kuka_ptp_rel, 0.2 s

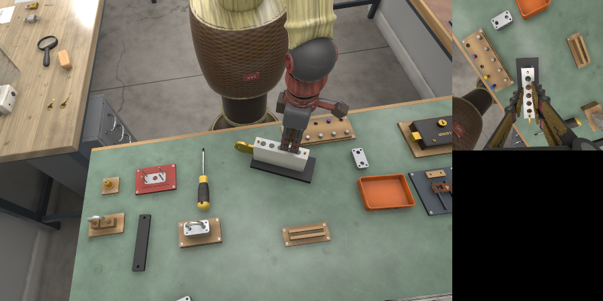R joints -4 26 13 110 -1 30 122, 556 38 131, 0 -1 -100, 89 -47 1, 19. Torso joints 347. Base. Camera 902 -130 753, -50 0 -87, 15 98 -9

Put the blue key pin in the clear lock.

PTP_REL {A1 -0.65, A2 -2.15, A3 0.57, A4 2.42, A5 0.92, A6 -0.92, A7 -6.61}
GRIP(24.0)
